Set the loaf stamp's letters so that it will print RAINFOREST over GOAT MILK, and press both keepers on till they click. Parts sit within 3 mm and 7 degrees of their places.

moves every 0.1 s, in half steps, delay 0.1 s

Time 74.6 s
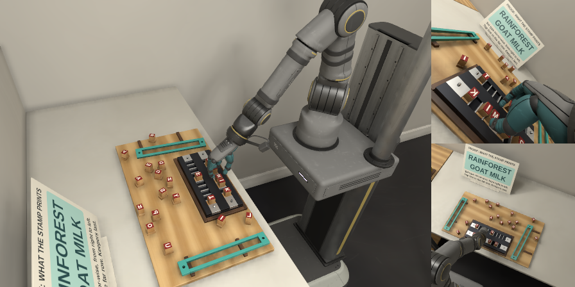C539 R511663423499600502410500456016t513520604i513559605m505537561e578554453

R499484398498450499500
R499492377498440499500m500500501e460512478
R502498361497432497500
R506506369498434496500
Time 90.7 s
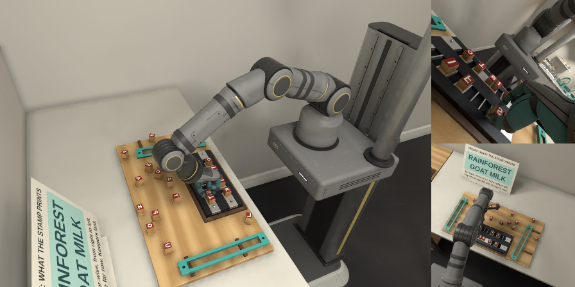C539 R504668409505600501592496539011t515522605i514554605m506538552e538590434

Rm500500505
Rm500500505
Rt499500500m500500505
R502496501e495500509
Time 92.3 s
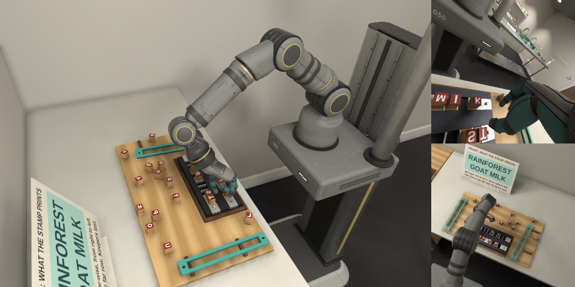C539 R515661402502600499589498455016t513519605i513559605m505536562e547571446

R546498471502612501500
R548498473502610501500
R548500473502610501500
R548500473503610500500
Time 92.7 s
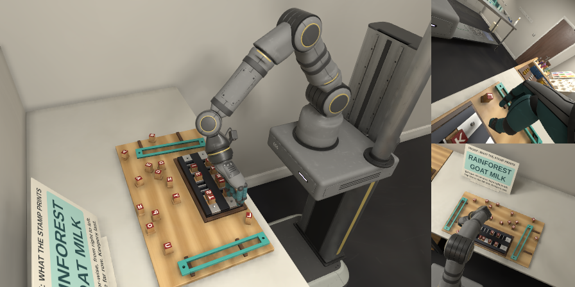C539 R522660397500600499547499412016t513519605i513559605m505536562e558561451

R542504476501600498500
R533510481501580498500
R522514490500556500500
R512512495
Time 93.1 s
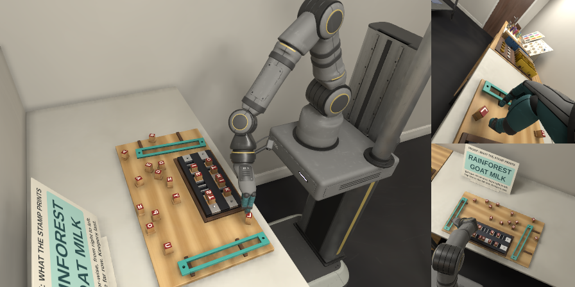C539 R529661393500600499500499400016t513519605i513559605m505536562e567557453

hold
R500502500500504500500
hold
hold
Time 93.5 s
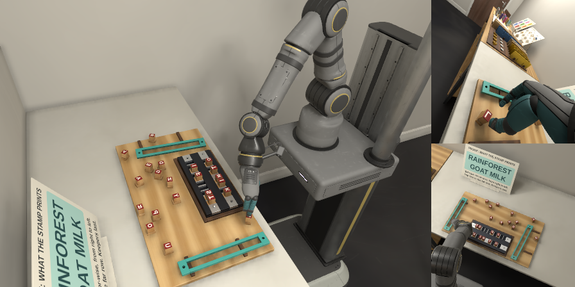C539 R530662392500600500487500401016t513519605i513559605m505536562e568556453

R502516501
R506534502502500501500
R506544502
R504542501e473516482
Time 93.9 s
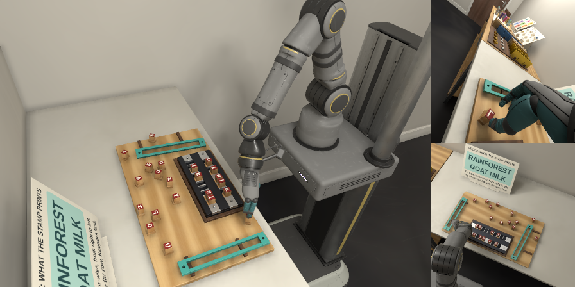C539 R531666392500600500487500401016t513519605i513559605m505536562e566558452

R500530500
R499520502t500503500i500497500
Rt500505500i500495500
R499504502t500505500i500495500
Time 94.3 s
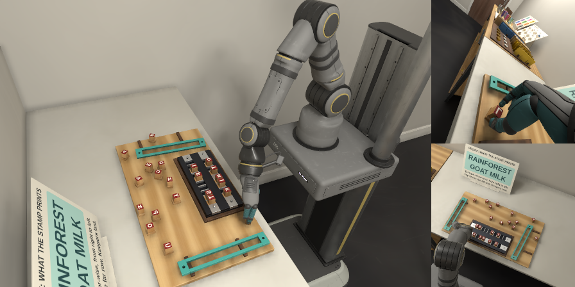C539 R531671392499600500487500401012t513522605i513557605m505536562e563559450

Rt500505500i500495500
Rt500504500i500495500
Rt500501500i500499500
Rt500505498i501495498m500500499
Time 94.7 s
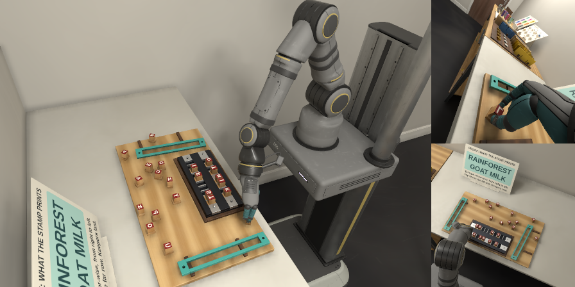C539 R531671392499600500487500401007t513525605i513553606m505536562e563559450

Rt501510496i502490496m500500497
Rt501513496i502487496
hold
Rm500500497
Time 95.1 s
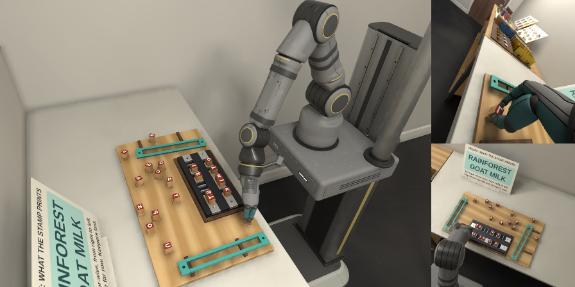C539 R531671392499600500487500401005t513526604i514552605m505537560e563559450

hold
R500496500
R500486500m500500497
R500472500
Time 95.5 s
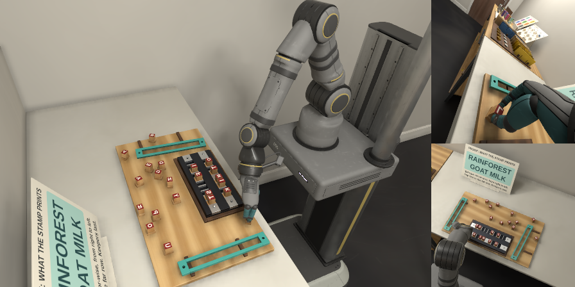C539 R531670392499600500487500401005t513526604i514552605m505537557e563559450

R499454502
R497442503501498498500m501500498
R493438508500484497500
R488444514501464496500
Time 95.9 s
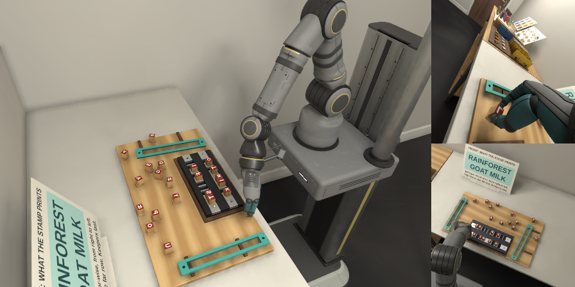C539 R531662392500600500489500401005t513526604i514552605m506537554e569556453

R483462525504438495500m500501499
R477480536505414494500
R473492543508400494500
R470498546508392494500
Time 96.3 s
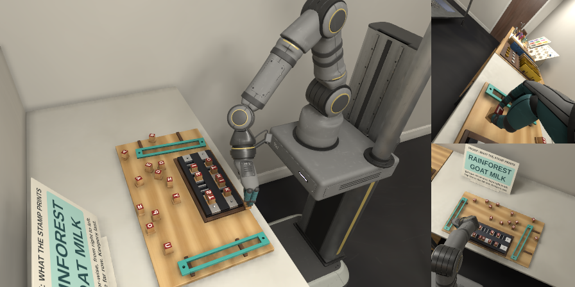C539 R528657397501600502529502404006t513526604i514552605m506538553e565558452

R470500546510390495500
R470502546510390498500
R472502544510390498500
R472500544508388499500
